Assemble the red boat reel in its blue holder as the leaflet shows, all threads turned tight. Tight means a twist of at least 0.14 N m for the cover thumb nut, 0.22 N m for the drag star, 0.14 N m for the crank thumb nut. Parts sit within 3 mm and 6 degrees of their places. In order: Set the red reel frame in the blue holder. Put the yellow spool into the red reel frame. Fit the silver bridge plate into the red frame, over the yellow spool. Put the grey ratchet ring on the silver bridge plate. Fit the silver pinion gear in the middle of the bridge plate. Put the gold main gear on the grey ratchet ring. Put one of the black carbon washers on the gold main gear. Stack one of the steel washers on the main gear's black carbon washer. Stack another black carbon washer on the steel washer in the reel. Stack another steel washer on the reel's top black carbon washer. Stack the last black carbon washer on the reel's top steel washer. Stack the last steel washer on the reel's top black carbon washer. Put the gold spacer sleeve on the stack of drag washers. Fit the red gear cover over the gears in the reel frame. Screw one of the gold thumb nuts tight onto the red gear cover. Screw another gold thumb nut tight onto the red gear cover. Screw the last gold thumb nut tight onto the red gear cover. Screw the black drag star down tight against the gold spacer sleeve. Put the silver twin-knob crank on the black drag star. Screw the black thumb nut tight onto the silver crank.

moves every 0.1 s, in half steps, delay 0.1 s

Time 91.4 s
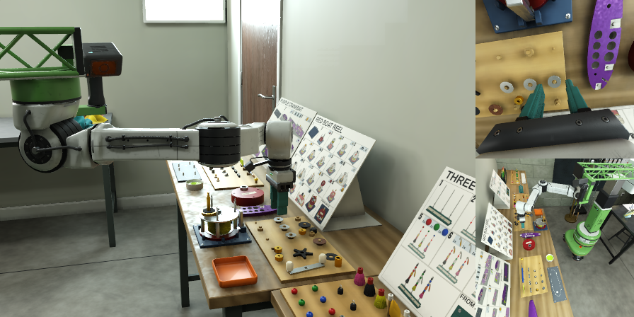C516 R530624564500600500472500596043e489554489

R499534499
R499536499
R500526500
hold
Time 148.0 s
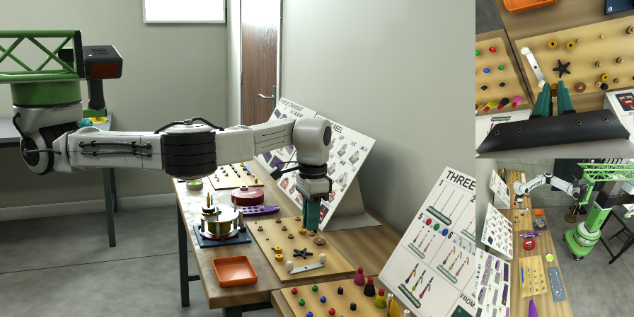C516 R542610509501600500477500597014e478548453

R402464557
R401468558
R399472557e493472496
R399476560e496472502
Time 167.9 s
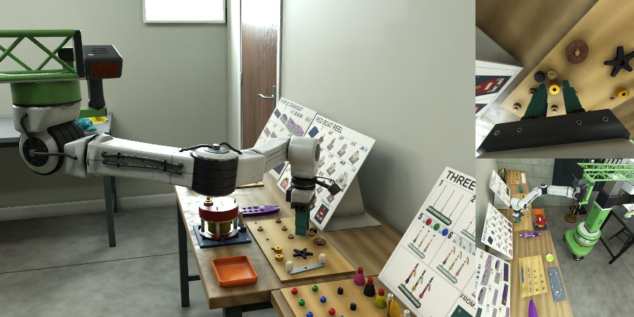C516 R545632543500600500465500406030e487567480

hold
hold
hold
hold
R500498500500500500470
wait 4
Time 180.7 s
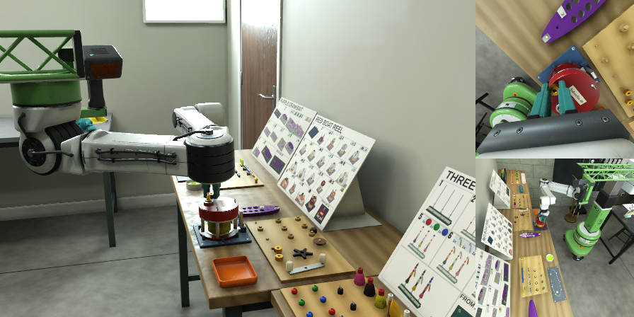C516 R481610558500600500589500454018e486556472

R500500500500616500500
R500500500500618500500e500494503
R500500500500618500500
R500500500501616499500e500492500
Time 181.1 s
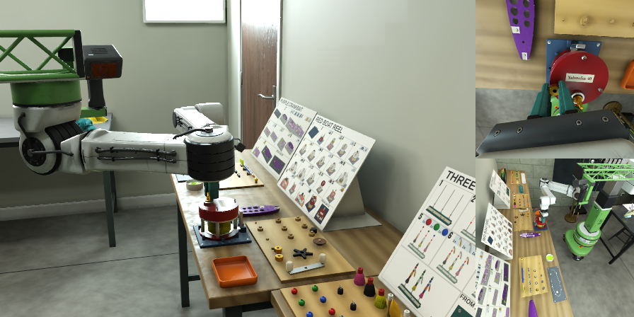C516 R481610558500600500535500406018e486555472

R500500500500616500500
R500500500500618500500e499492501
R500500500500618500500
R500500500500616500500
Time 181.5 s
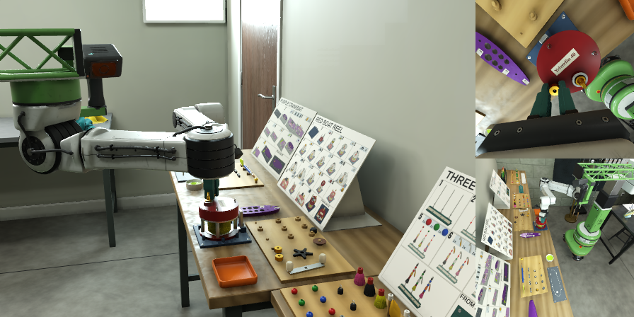C516 R481610558500600500454500411018e486554472

R500500500500616500500e500492500
R500500500500618500500
R500500500500618500500
R500500500500616500500e500492500
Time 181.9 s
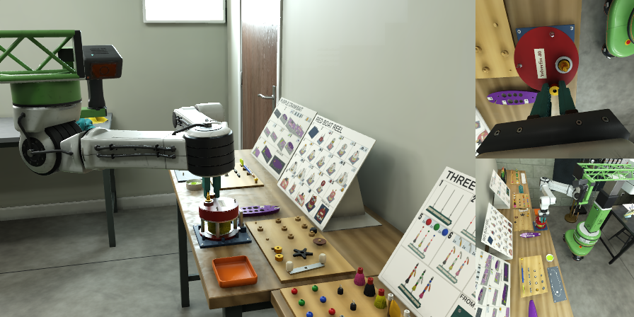C516 R481610558500600500403500475018e486552472

R500500500500616500500
R500500500500618500500e500490500
R500500500500618500500
R499500499500616500500e499488501
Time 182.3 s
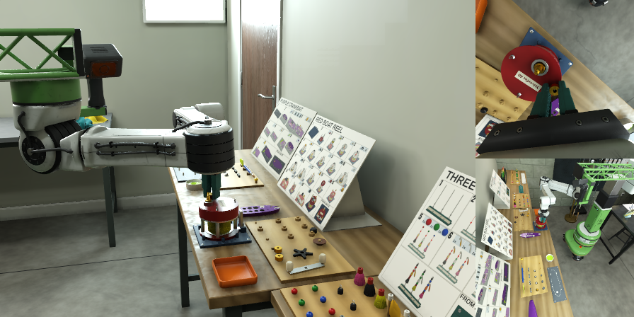C516 R481610558500600500417500555018e486551472

R499500499500616500500
R499500499500618500500
R500500500500618500500e500494500
R500500500500616500500
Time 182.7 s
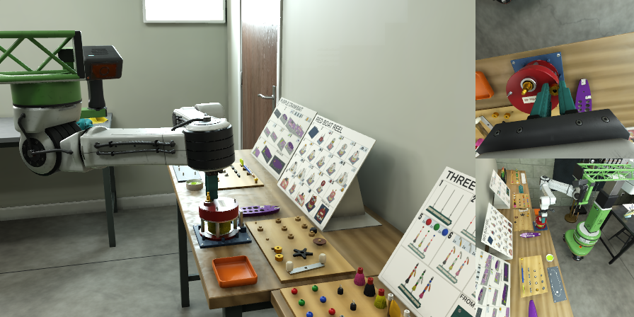C516 R481610558500600500496500600018e486549472

R500500500500616500500e499486501
R500500500500618500500
R500500500500610500500
R500500500500570500500
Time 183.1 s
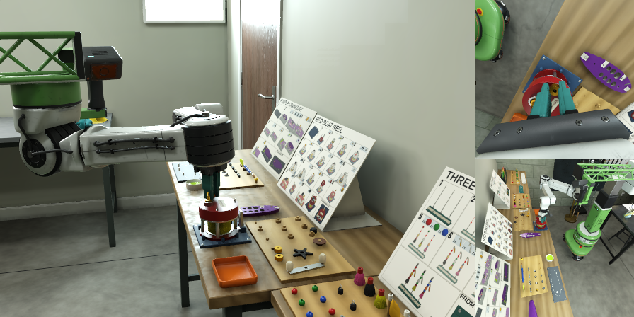C516 R481610558500600500564500577018e485547472

R500500500500528500500
hold
hold
R500500500500498500510
R500500500500496500500
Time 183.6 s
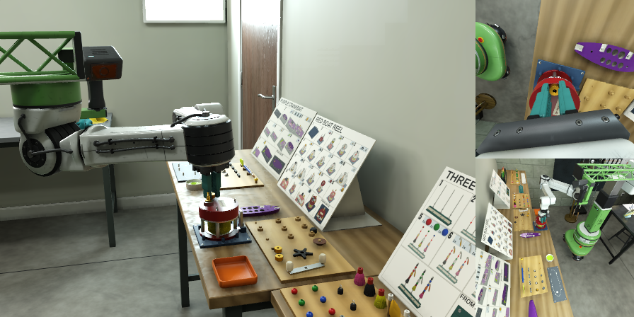C516 R481610558500600500578500562018e486547472

R500500500500494500500
R500500500500484500500
R500498500500446500500e500498500
R499498501500408500500
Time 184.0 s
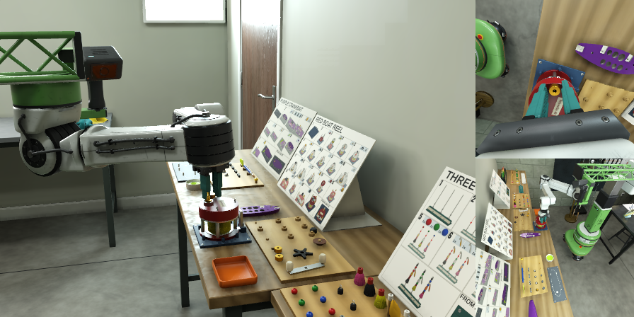C516 R481610558500600500572500570028e486547472

R499500499500388500500
R499500499500382500500e500506500
R500500500500382500500
R500500500500382500500
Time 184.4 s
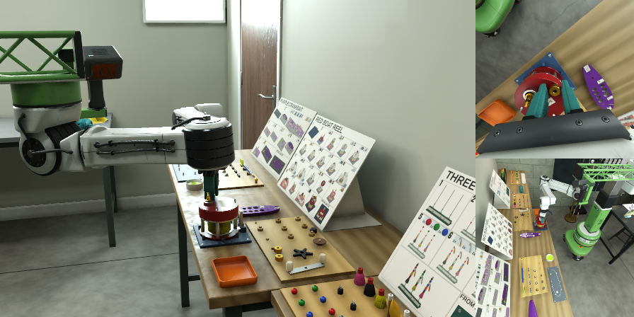C516 R481610558500600500500500600028e486549472

R500500500500382500500e500506503
R499498499500382500500
R500498500499382499500
R500500500500382500500e501508501
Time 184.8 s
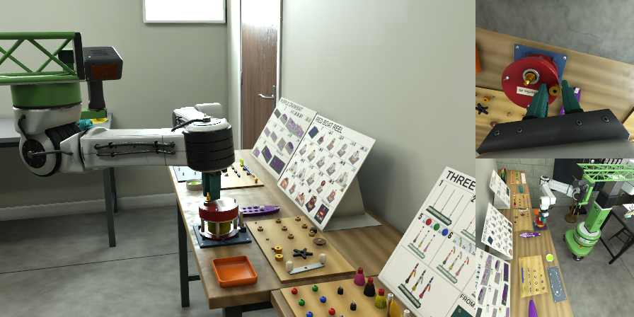C516 R481610558500600500433500574028e486550472

R500500500500382500500
R500500500500382500500
R499502499499382499500e500504503
R500498500500382500500
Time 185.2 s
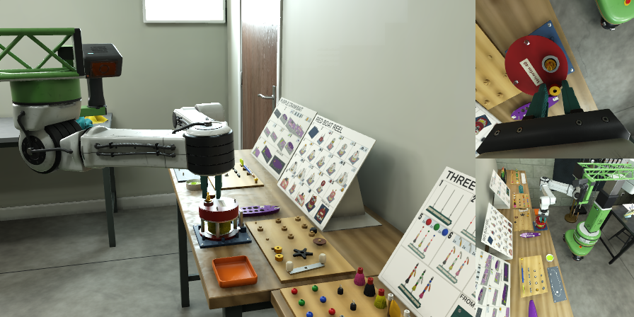C516 R481610558500600500401500488028e486552472

R500498500500380500500
R500498500500382500500e500502500
R499500501500382500500
R500500500500382500500
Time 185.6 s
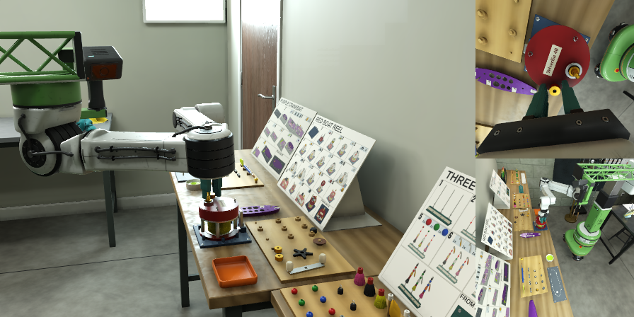C516 R481610558500600500443500418028e486553472

R500500500500382500500e500504500
R499498499500382500500
R500498500500382500500
R500500500500388500500e501506501
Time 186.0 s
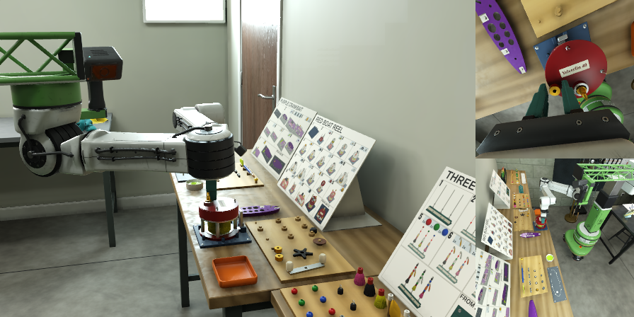C516 R481610558500600500524500403028e486555472

R500500500500428500500
R500500500501472499500
hold
R500498500500500500500
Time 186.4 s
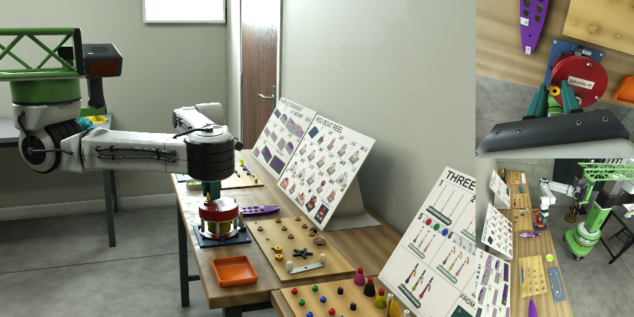C516 R481610558500600500562500422028e486555472

hold
hold
R499500499500502500471
hold
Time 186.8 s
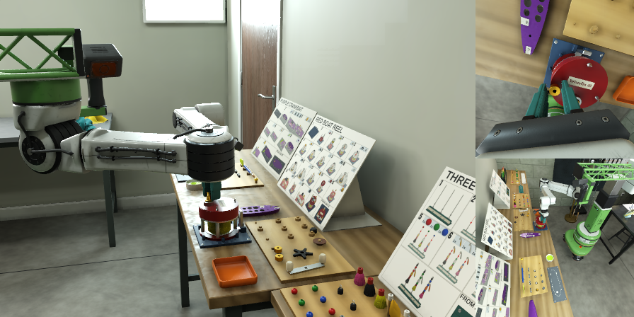C516 R481610558500600500562500421028e486555472

R500500500500502500500
R500498500500502500500
R500498500500506500500
R500498500500516500500
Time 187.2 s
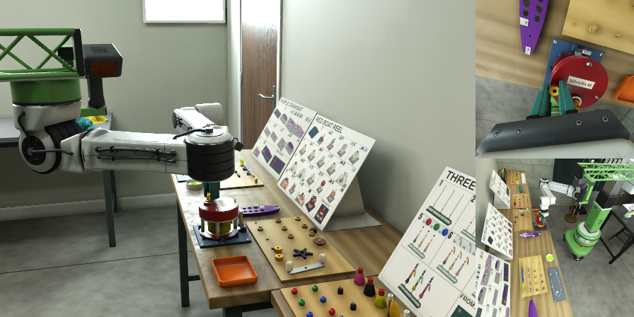C516 R481610558500600500560500420019e486555472

R500498500500552500500
R500498500500592500500
R500498500500614500500
R500498500500618500500
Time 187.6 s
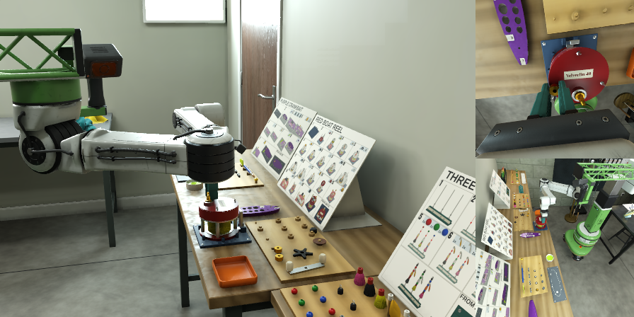C516 R481610558500600500509500400018e486556472

R500498500500618500500
R500498500500618500500
R500498500500618500500e499474499
R500498500500618500500
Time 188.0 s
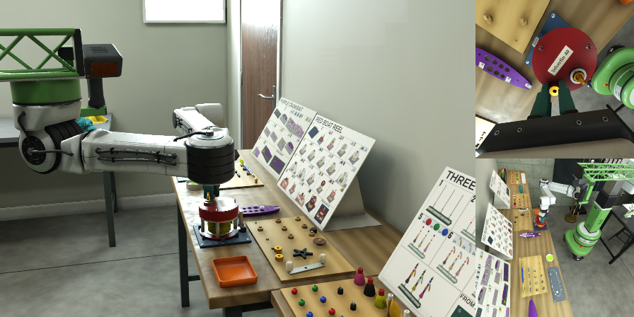C516 R481610558500600500439500420018e486557472

R500498500500618500500e499476501
R500498500500618500500
R500498500500618500500
R500498500500618500500
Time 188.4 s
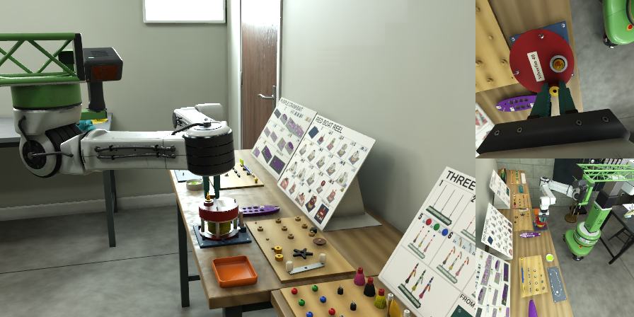C516 R481610558500600500400500503018e486552472

R499498499500620500500e500492500
R499498499500620500500
R500500500500618500500e500490500
R500500500500618500500
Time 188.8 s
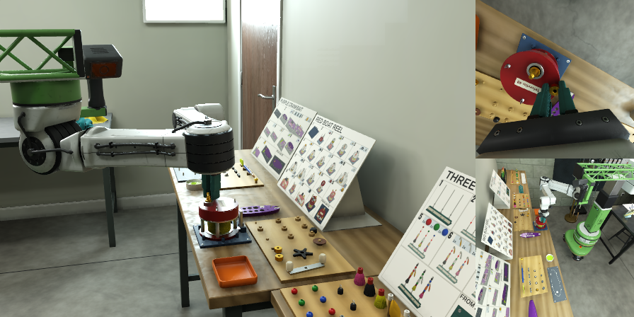C516 R481611558500600500436500577018e486551472

R500498500500618500500e499488501
R500498500500618500500
R500498500500618500500
R500498500500618500500
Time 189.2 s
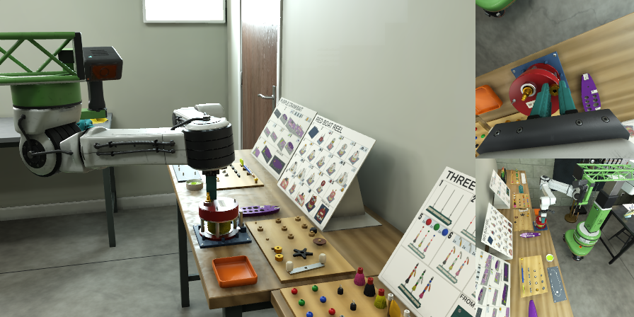C516 R481611558500600500516500599018e486549472

R500498500500618500500e500490500
R500498500500610500500
R500498500500572500500
hold
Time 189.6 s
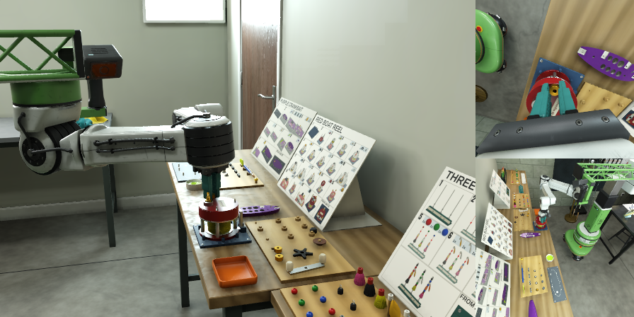C516 R481611558500600500577500564018e486548472

hold
R500498500500500500500
hold
R500498500500500500510
R500498500500498500500
R500498500500494500500
R500498500500492500500
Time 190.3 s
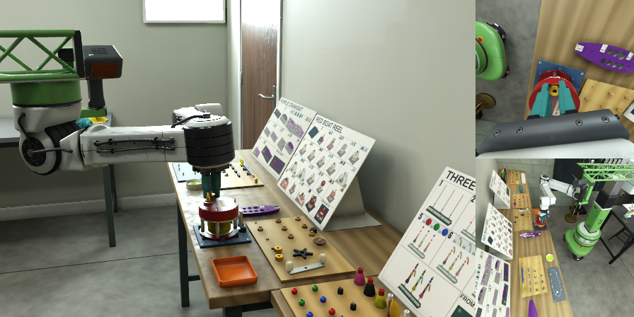C516 R481610558500600500577500564025e486548472

R499500499500468500500e499494501
R499500499500426500500
R500500500500394500500
R500500500500384500500e501510501
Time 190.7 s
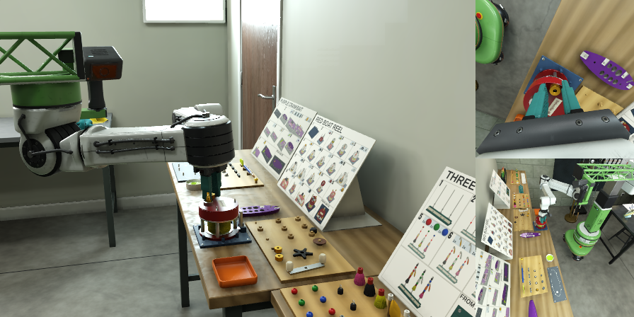C516 R481610558500600500551500586028e486548472

R500500500500382500500
R500498500500382500500
R500500500500382500500e500504500
R500500500500382500500
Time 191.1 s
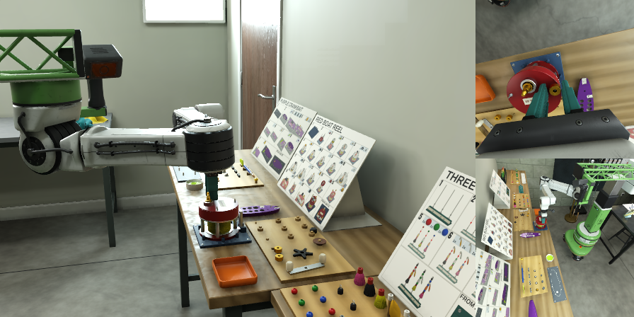C516 R481610558500600500469500595028e486550472

R499500499499382499500
R500500500500382500500
R500498500500382500500e500500503
R500498500500382500500
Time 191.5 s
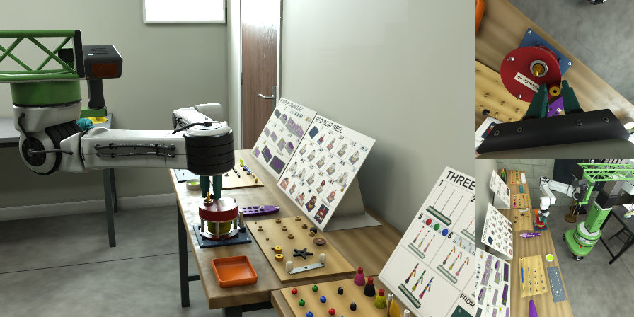C516 R481611558500600500408500540028e486552472

R500498500499382499500
R500500500500382500500
R500500500500382500500e500504500
R500500500500382500500
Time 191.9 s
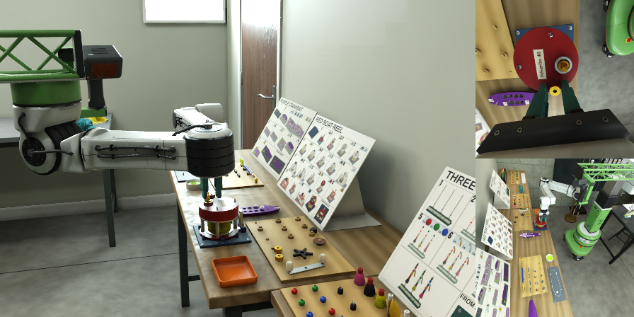C516 R481611558500600500409500458028e486553472

R500498500500382500500
R499500501500382500500e500502500
R499500499500380500500
R499498499500380500500
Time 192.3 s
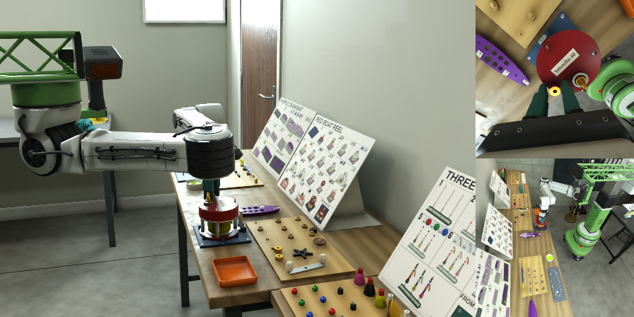C516 R481611558500600500482500402028e486554472

R500498500500382500500e501506501
R500500500500382500500
R500500500500408500500
R499502499500452500500
